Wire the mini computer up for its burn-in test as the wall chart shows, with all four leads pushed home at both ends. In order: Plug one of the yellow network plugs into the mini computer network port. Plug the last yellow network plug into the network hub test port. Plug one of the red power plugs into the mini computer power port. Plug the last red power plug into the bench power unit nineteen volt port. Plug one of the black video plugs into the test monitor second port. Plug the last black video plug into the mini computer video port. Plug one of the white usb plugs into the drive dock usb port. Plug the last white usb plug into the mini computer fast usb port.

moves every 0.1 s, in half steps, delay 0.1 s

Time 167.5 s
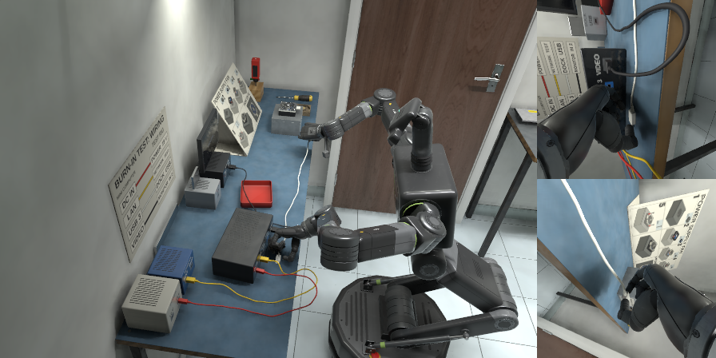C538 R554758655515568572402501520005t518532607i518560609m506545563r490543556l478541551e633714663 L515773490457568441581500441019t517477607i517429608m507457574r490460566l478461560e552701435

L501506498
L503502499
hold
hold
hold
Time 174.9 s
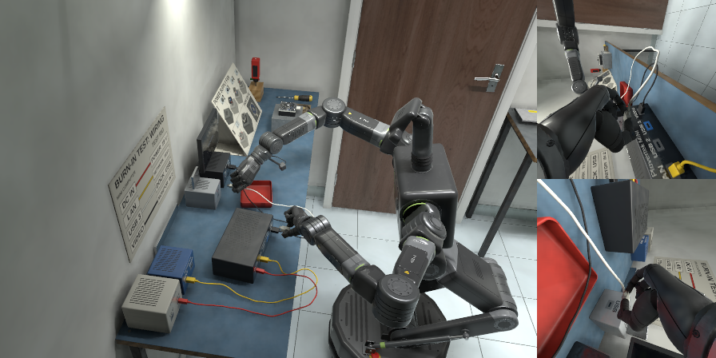C538 R473754561427568508489500401005t518532607i518560608m506545562r490544555l477542551e571708626 L520750502432568528462500407005t519467606i519440608m507455562r490457556l478458551e582707402

R478554504
R472536505
R472518505
R478504504
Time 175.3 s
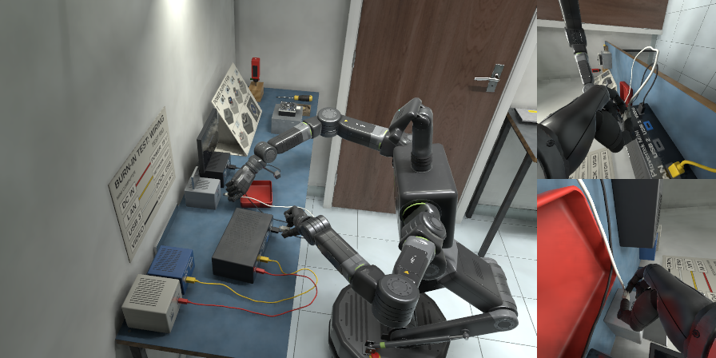C538 R468765562428569508489500401005t518532607i518560608m506545562r490544555l477542551e568718622 L520750502432568528462500407005t519467606i519440608m507455562r490457556l478458551e582707402

R488498504
R496498502
hold
hold
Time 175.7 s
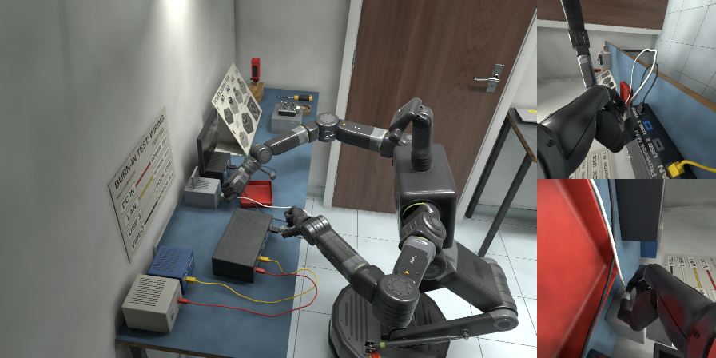C538 R464766562428569508489500401005t518532607i518560608m506545562r490544555l477542551e567721620 L520750502432568528462500407005t519467606i519440608m507455562r490457556l478458551e582707402

R502498501
hold
R501498503
R499496504502500501500
R498496503
R497496501
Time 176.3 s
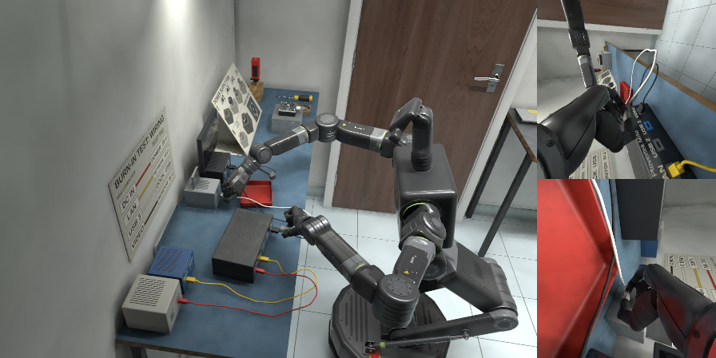C538 R464766562428568508489501401005t518532607i518560608m506545562r490544555l477542551e567721620 L520750502432568528462500407005t519467606i519440608m507455562r490457556l478458551e582707402

R498496499t500511494i502488493m500500501r500499500e496496492
R498498496t499513493i502486492
R496498495t499515492i503484490
R496500495t500517491i504482489
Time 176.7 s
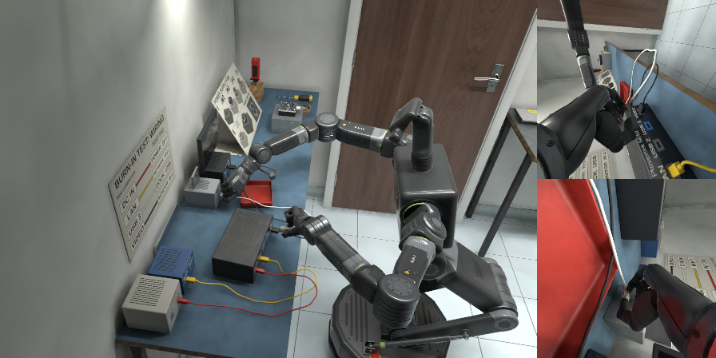C538 R463766562427568509489501401005t519532606i518560608m506545563r490543555l477542551e566720619 L521750502432568528462500407005t519467606i519440608m507455562r490457556l478458551e582707402

Rt500515492i504484490
R500500500t500517491i503482489
R498500503t500519489i504481487
R497500508t501521487i505479485
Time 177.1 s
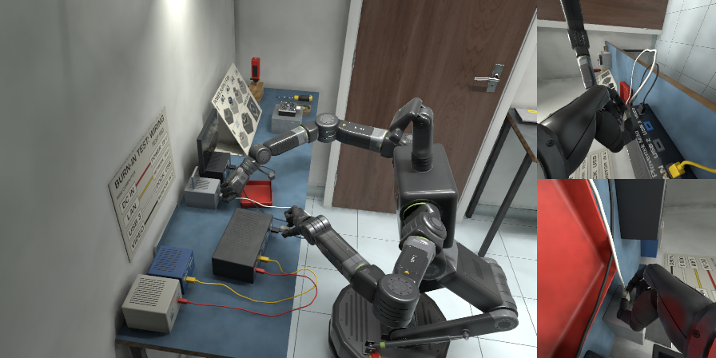C538 R463766562427568509489501401005t519532606i518560608m506545563r490543555l477542551e566720618 L521750502432568528462500407005t519467606i519440608m507455562r490457556l478458551e582707402

R499500509
R498500511
R497500508
R495498507
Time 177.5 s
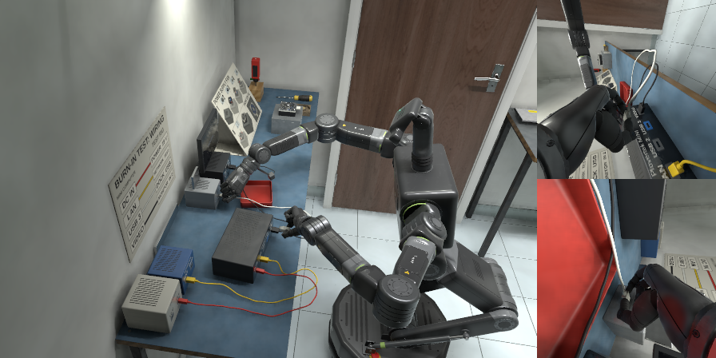C538 R463766562427568508490501401005t519532606i518560608m506545563r490543555l477542551e566721618 L521750502432568528462500407005t519467606i519440608m507455562r490457556l478458551e582707402

R492498504
hold
R492500504
Lt500494496l501500500
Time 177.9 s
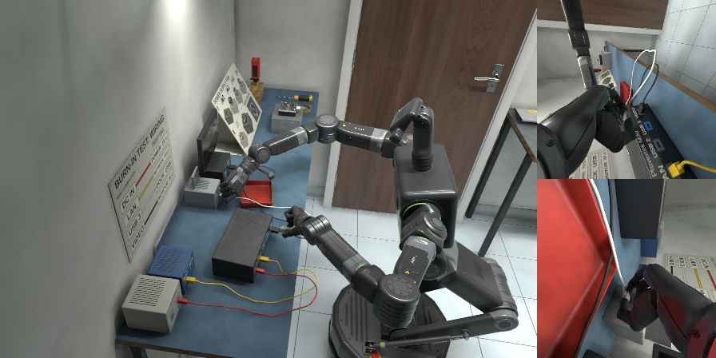C538 R462766562427568508490501401005t519533606i518560608m506545563r490543555l477542551e566721618 L521750502432568528462500407005t519467606i519440608m507455562r490457556l478458551e582707402

L501498503
hold
hold
R501500506
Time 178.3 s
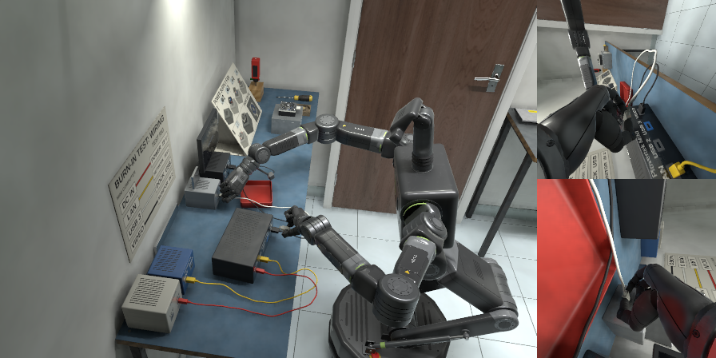C538 R462766562427568508490501401005t519533606i518560608m506545563r490543555l477542551e566721617 L521750502432568528462500407005t519467606i519440608m507455562r490457556l478458551e581707402

R509500504
hold
hold
hold
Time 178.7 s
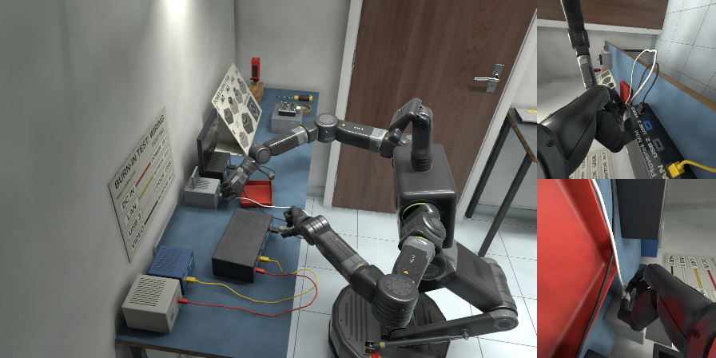C538 R463766562427568509489501401005t518533607i518560608m506545563r490543555l477542551e566721619 L520750502433569528462500407005t519467606i519440608m507455562r490457556l478458551e582707402

hold
hold
R503498502
R501498503
R498498503
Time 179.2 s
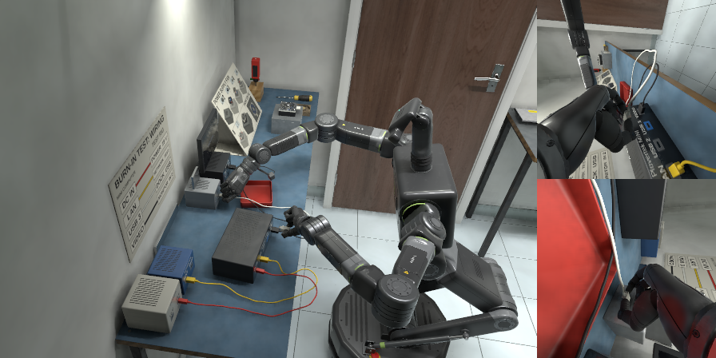C538 R463766562427568508489501401005t518533607i518560608m506545563r490543555l477542551e566721619 L520750502433568528462500407005t519467606i519440608m507455562r490457556l478458551e582707402

R495498504
R491500506
R488500507t501521487
R487500508
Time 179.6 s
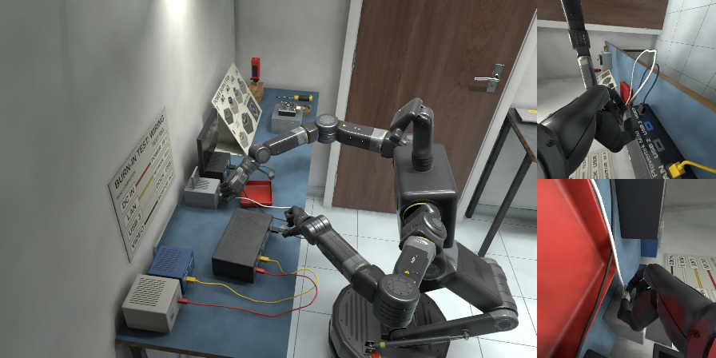C538 R463766562427568508490501401005t519533607i518560608m506545563r490543555l477542551e566722618 L521750502432568528462500407005t519467606i519440608m507455562r490457556l478458551e582707402

R484500509
hold
hold
hold
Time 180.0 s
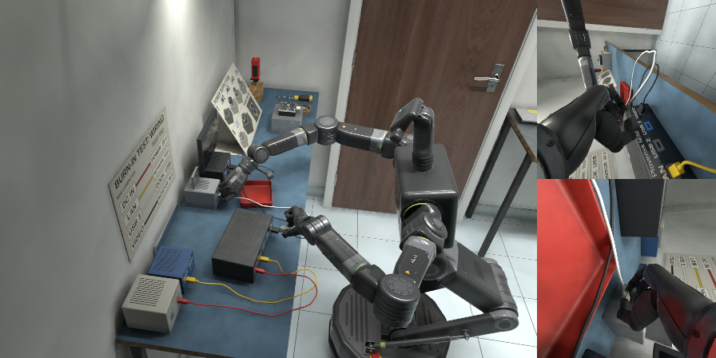C538 R461766562427568508490501401005t519533606i518560608m506545563r490543555l477542551e565723616 L521750502432568528462500407005t519467606i519440608m507455562r490457556l478458551e582707402

hold
hold
R501500506
R507500505
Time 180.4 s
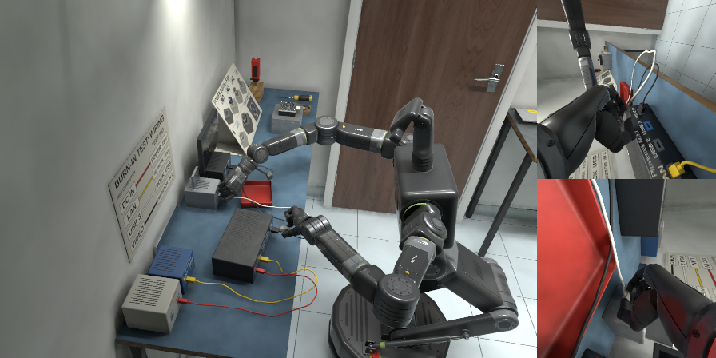C538 R461766562427568508490501401004t519533606i518560608m506545563r490543555l477542551e565723616 L521750502432568528462500407005t519467606i519440608m507455562r490457556l478458551e581707402

R508500506
hold
hold
R502500504t500516491i504483489
